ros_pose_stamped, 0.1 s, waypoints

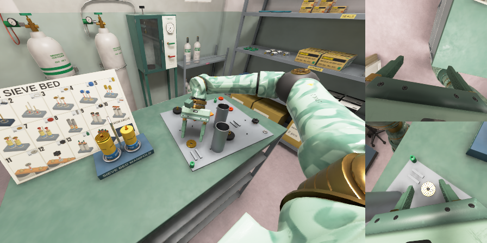R 452 -292 57, -35 43 -84, 78 63 0, 64. L 409 406 232, 0 0 -100, 0 -100 0, 110. Base. Head -34 40. Camera 163 -48 459, 63 -43 -65, -56 -83 0
right_pose: {position: {x: 0.4525, y: -0.2920, z: 0.0575}, orientation: {x: -0.413, y: -0.864, z: -0.123, w: 0.260}}
right_gripper: {position: 0.0644}
left_pose: {position: {x: 0.4094, y: 0.4065, z: 0.2322}, orientation: {x: 1.000, y: 0.000, z: -0.001, w: 0.000}}
left_gripper: {position: 0.1100}
base: {forward: 0.0000, left: 0.0000, turn_left: 0.000}
head: {pan: -0.598, tilt: 0.701}

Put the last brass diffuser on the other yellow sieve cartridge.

right_pose: {position: {x: 0.4525, y: -0.2920, z: 0.0425}, orientation: {x: -0.416, y: -0.864, z: -0.120, w: 0.257}}
left_pose: {position: {x: 0.4095, y: 0.4066, z: 0.2320}, orientation: {x: 1.000, y: 0.000, z: 0.000, w: 0.000}}
base: {forward: 0.0000, left: 0.0002, turn_left: 0.000}
head: {pan: -0.596, tilt: 0.701}
